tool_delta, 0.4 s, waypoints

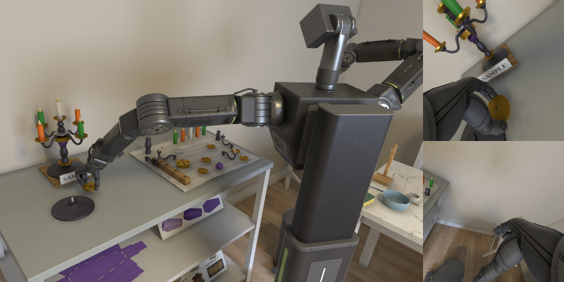R 557 359 1463, 0 100 0, -24 0 97, 81, tips 13 -10 103, 18 89 104, 3 90 105, -11 90 102, -24 88 86. L -388 680 1015, 0 100 -1, 88 0 -47, 47, tips 12 -9 104, 20 -69 105, 5 -69 105, -8 -34 48, -18 -34 44. Base. Camera 1543, 4 42 91, 100 -9 0

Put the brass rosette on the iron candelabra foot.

R500499500500500500500 L425511470500500500485t501482498i499510499m500509498r500500500l500500500 B500500500
